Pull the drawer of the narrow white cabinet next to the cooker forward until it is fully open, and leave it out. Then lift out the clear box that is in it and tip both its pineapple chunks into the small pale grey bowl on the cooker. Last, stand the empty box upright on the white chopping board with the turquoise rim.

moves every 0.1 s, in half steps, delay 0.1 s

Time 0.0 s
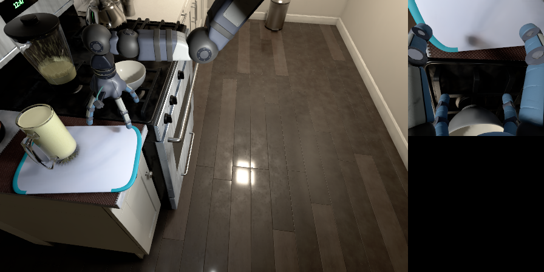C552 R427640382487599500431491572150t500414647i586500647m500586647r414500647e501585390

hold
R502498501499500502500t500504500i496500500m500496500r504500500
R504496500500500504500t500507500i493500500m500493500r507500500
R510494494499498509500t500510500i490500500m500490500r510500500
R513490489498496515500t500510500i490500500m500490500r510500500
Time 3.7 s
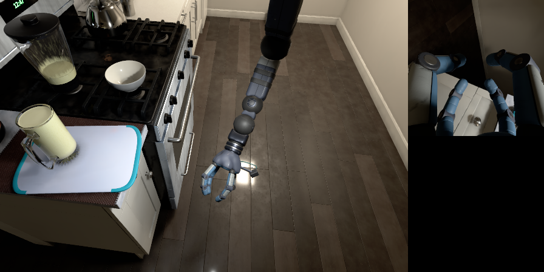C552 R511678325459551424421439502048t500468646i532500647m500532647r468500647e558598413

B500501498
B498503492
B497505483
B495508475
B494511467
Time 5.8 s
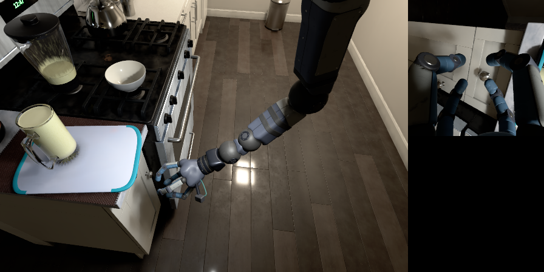C552 R469678332416551481450439561048t500468646i532500647m500532647r468500647e567598355

B488523432
B489521438
B490520444
B491517450
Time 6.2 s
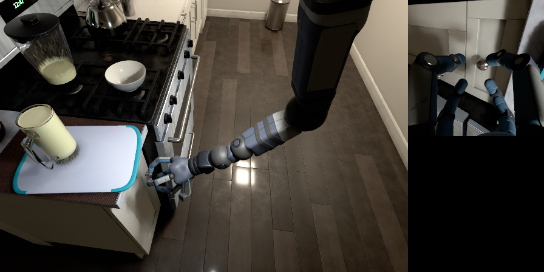C552 R461678338414551499463439570048t500468646i532500647m500532647r468500647e562598341

B492515456
B494512464
B495510472
B496507479
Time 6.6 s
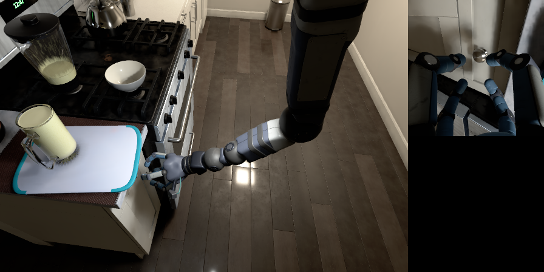C552 R456678344415551510472439574048t500468646i532500647m500532647r468500647e557598332

B497504487
hold
hold
hold
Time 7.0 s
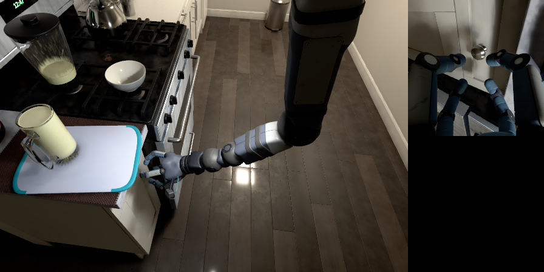C552 R456678345415551513475439575048t500468646i532500647m500532647r468500647e555598330

hold
R493508500501500503500
R484516500500500504500
R469522501500498507500
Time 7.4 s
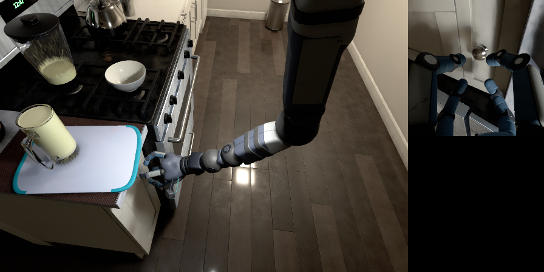C552 R455679345414550513475439575048t500468646i532500647m500532647r468500647e554598330

R462526501501498510500
R457520502501500510500
R460516502502500508500t500501500i498500500m500498500r502500500
R464510502t500505500i495500500m500495500r505500500
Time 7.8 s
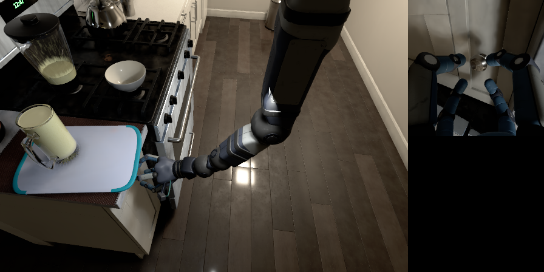C552 R446684345411544512479437575048t500468646i532500647m500532647r468500647e540600332

R470504503
R482502503500500500500t500505500i495500500m500495500r505500500
R487502502t500505500i495500500m500495500r505500500
Rt500499500i495500500m500495500r505500500
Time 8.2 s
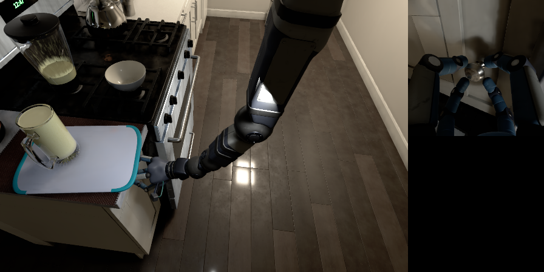C552 R441685346410542512480436574038t500473647i527500647m500527647r473500647e531600334

R496500500t500499500i495500500m500495500r505500500
R497498501i495500500m500495500r501500500
Ri495500500m500495500
R500500500i494500500m500495500r500500499
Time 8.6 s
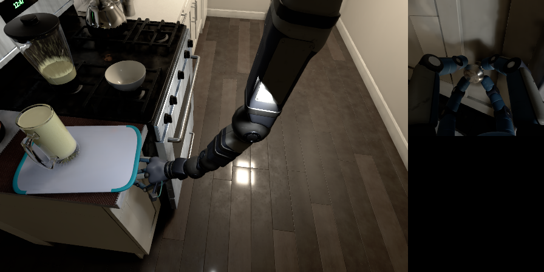C552 R440685346410542513480436574032t500472647i521500647m500521647r475500648e529600334

Ri499500500m500494500
Rt500502500i497500499m500498499r504500499
Rt500512495i484500491m500484491r518500492
Rt500522490i470500481m500472481r532500483
Rt500527485i463500473m500464473r539500474
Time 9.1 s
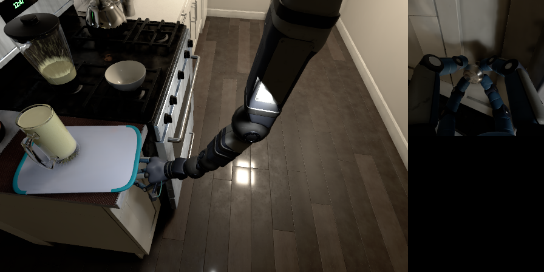C552 R440685346410542513480436574027t500474646i517500646m500517646r476500647e529600334

Ri466499476m499466475r538500475
Ri469498478m499469477
Ri471496479m498470478
Ri472496480m497470479 B499496500
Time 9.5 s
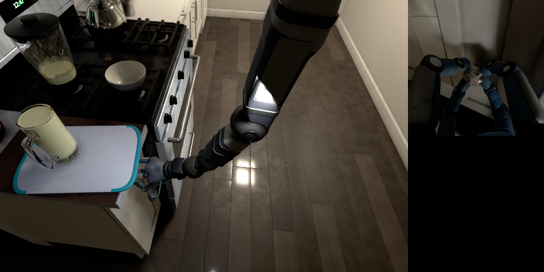C552 R439685346411544512479436574021t500476645i513503644m502513644r478501645e528600334

B496489500
B493480500
Ri469498476m498469476 B491472500
B488465500
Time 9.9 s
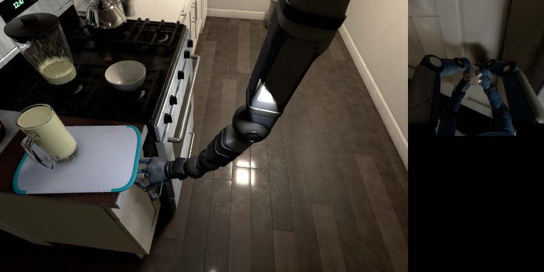C552 R441685346411543512479436574021t500476645i513502644m501513645r478501645e531600333

B486459500
Ri471497478m498470477r536499477 B484453500
B482448500
B481444501
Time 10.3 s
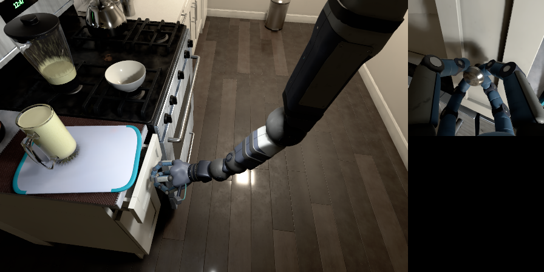C552 R462685343411544512479437574020t500476645i512503644m502512644r478501645e552600331

B480440501
B479437500
B477435500
B477434500
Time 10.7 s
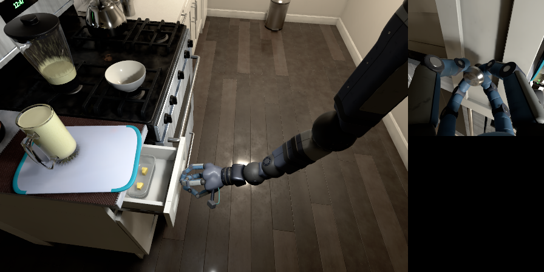C552 R490685340411544512479437574020t500477645i512503644m502512644r478501645e579600328

B478435500
B478436500
B479438501
B480441501
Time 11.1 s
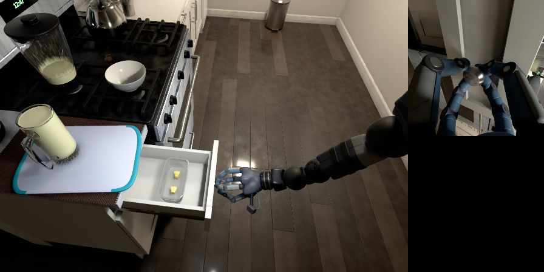C552 R520685336411544512479437574019t500477645i512503643m502512644r478501645e610600324

Ri471496479 B481445500
B483450500
B485456500
B487462500
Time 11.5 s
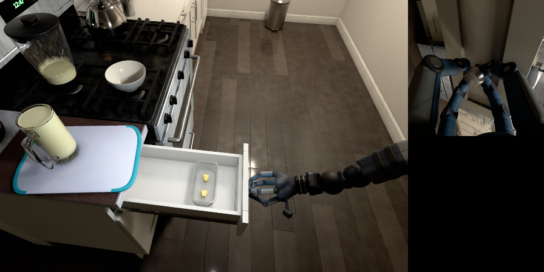C552 R549685332411544512479436574019t500477645i512503643m502512644r478501645e641600320

Ri471495479m497471478r537498476 B489468500
B492475500
B494484500
B497492500
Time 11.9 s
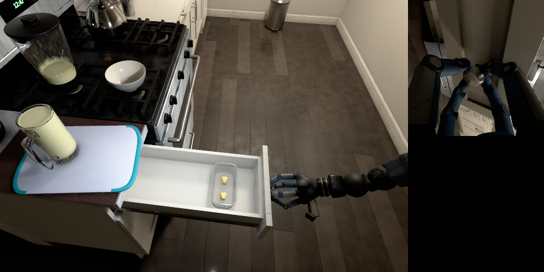C552 R562685331411544512479436574019t500477645i512503643m502512644r478501645e651600319

hold
hold
hold
hold
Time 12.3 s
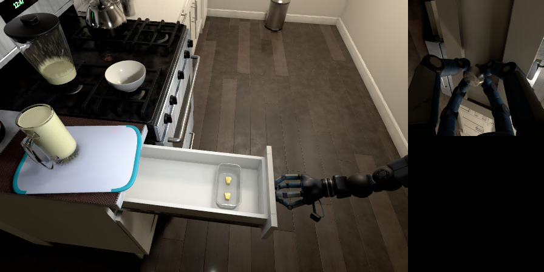C552 R564685330411544512479436574019t500477645i512503643m501512644r478501645e654600318

R501500498500500500500
R504500498
R508500498
R514500496
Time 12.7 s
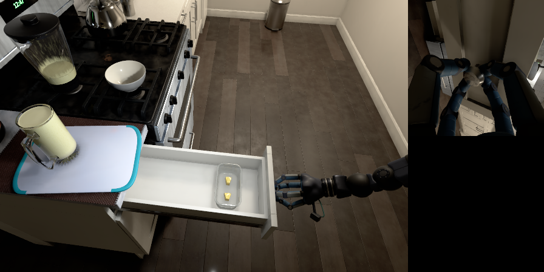C552 R564685330411545512478437574019t500477645i512503643m502512644r478501645e654600318

R518500497
R518500497
R517500498
R501500498500500500500
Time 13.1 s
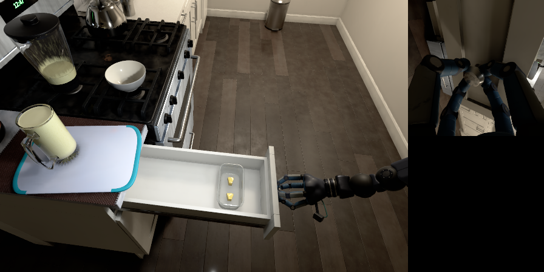C552 R566685330411544512478437574019t500477645i512503643m502512644r478501645e657600318

hold
Ri472494479r537496475
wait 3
R505500499501500503500t500521489i474497483m497473481r534497479
Rt500510496i487497494m499487493r517498493
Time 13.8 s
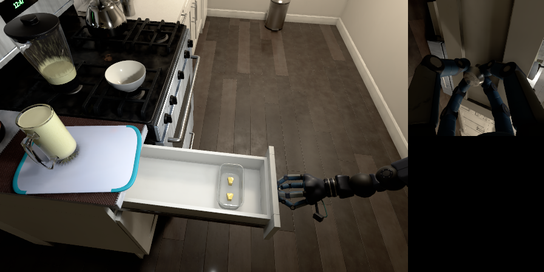C552 R566685330411545512478437574019t500477645i512503643m502512644r478501645e657600318

R508500498t500499500i499500500m500499500r501500500
R511500497i501500500m500500499r499500500
R513500498m500500499
R513500498t500500499r500500499
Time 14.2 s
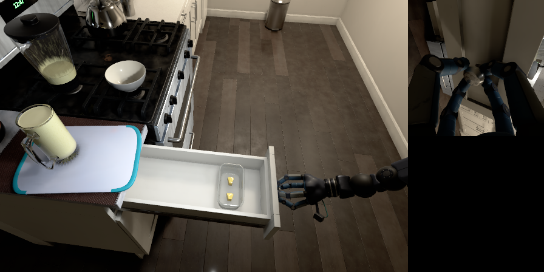C552 R567685330411544512478437574024t500475645i514504645m502515646r476502646e657600318

R514500499t500499499i500499498m500499498r500500499
R517500498t500495500i505498499m499504499r496499500
R520502498t500493501i512497500m498510499r495499500
R527502497499500497500t500492501i515495500m497514499r495498500
